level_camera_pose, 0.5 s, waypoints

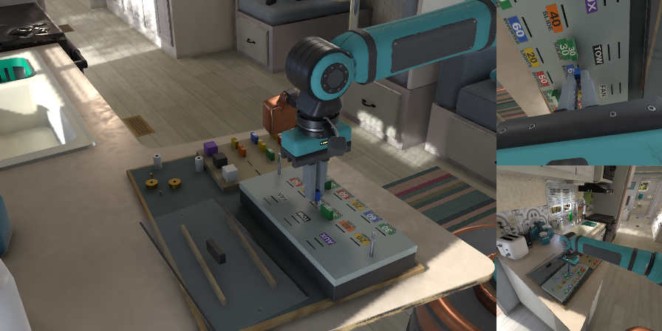R 102 519 776, 0 100 0, -89 0 -46, 7. Camera 608, -1 51 86, 100 3 0
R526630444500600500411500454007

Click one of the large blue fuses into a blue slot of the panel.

R525634444500600500411500454000
